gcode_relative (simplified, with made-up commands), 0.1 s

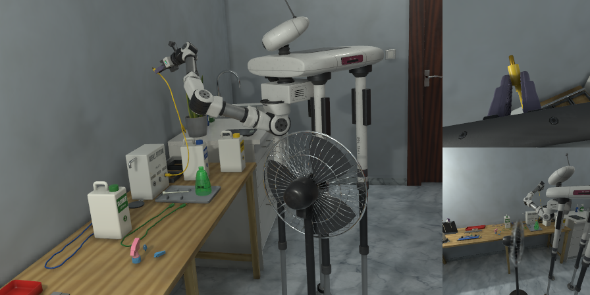R 536 -565 630, 42 -81 -40, -89 -46 0, 14. Base. Camera 1477 1562 786, -50 -83 -25, -84 53 -9

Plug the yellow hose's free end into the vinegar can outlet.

G91 G1 X-13.2 Y5.4 Z-19.1 A1.9 B0.9 C0.0 S0.3
